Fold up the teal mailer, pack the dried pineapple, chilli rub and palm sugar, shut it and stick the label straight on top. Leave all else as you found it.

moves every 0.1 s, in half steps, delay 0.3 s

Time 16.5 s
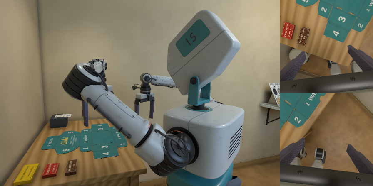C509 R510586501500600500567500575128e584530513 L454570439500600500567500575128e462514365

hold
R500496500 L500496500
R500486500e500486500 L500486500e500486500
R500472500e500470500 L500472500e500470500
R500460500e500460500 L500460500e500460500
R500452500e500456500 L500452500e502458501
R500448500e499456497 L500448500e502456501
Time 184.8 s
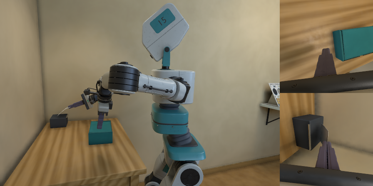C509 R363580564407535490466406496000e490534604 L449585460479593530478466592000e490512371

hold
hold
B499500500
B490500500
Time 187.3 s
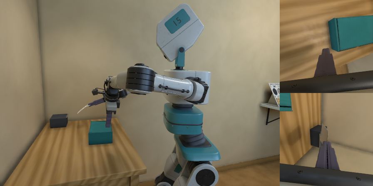C509 R411575549407535493465406497000e519533611 L456585469484594531478466592000e500513382

R577510424500504500500 L457500529501500496500
R571514417 L457502529501502496500
R566518413500502500500e434536429 L457502529501502496500e478504543
R561520409500504500500e432540413 L457500529501502496500e482504549
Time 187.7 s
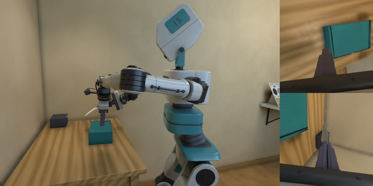C509 R430577534406535495466406498000e513537607 L447585475488594532478466591000e494515391

R552518415e439544403 L461500526501500496500
R530514447500502500500 L477502517
R511506483 L491500507502500501500
hold
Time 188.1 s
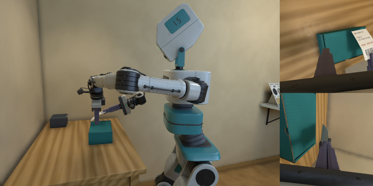C509 R444580515406534497466406499000e500546589 L438586481492594533478466592000e489517402

R500500500
hold
hold
R497498501 L499500497
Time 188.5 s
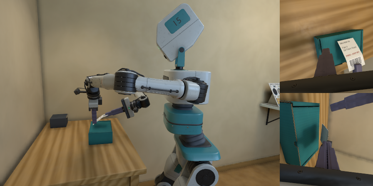C509 R447582511406534498466406499000e498548586 L436586483492594534478466591000e489517403

hold
L499500497
hold
hold
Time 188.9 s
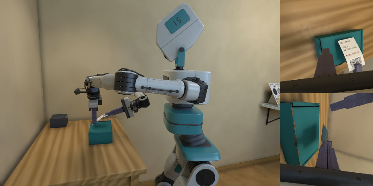C509 R446581511406534497466406499000e498548586 L436586483492594534478465591000e489517402

hold
R496526499508498501500 L487506546
R492550497514496503500 L475512593
R497550501 L472516611
R509536503504500501500 L474520601e485514616
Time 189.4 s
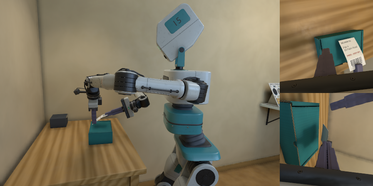C509 R446582511406534498466406498000e498548586 L435586483492594534478465591000e488518406

R513528500 L481536574
R510526502 L487550546
R506524500 L493538519
R504518501 L498514506
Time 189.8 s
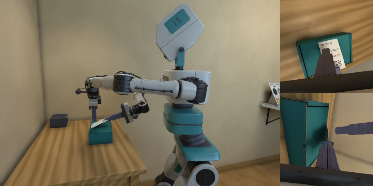C509 R447592511406533498467406492000e499553584 L430590505493594533478466591000e485522429

R504510501 L500510500
L500518500
L498522499
L500520500
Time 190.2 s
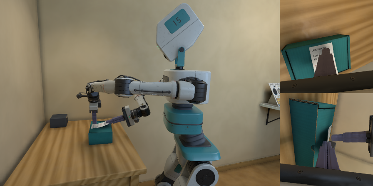C509 R448596511406533498467406492000e500555584 L429596509492594534478466591000e485525432

hold
L500508500
hold
hold
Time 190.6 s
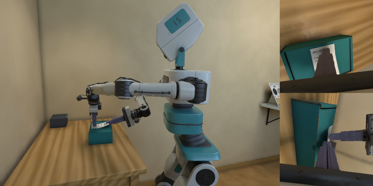C509 R448596512406533498467406492000e500555584 L428600509492594534478465591000e485527432

R500500500500500500514
hold
hold
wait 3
R508498507
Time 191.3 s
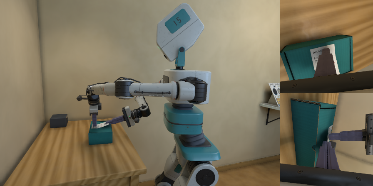C509 R448596511406533498467406492004e500555584 L428600509492594534478465591000e485527432

R524492517e503490516
R524486545
R504484576
R487482595 L504500501
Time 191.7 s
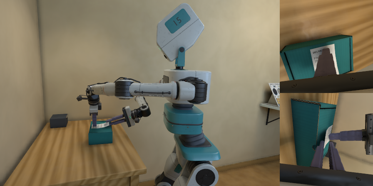C509 R449596512406533498467406492014e501554586 L428600509492594534478465591000e485527432

R479478599e570442594 L511486504
R473474597e577438586 L527478508
R471470596e586444574 L539478510
R477478575e572460554 L542494509
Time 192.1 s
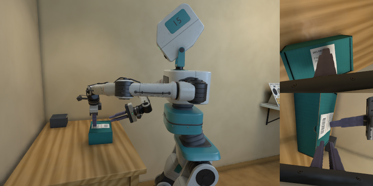C509 R450592529406533498467406492014e512545604 L429600509492594534478465591000e485527431

R490490535 L530512507
L514522503
R498500499500500500500 L503524499
L501518498
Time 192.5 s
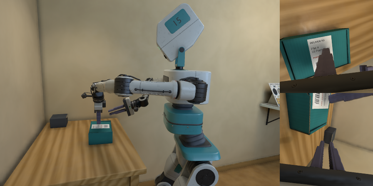C509 R445587547406533498467406492014e526536615 L437597511492594533478465591000e485524427

hold
L506498502
L511484504e500482500
L525476507
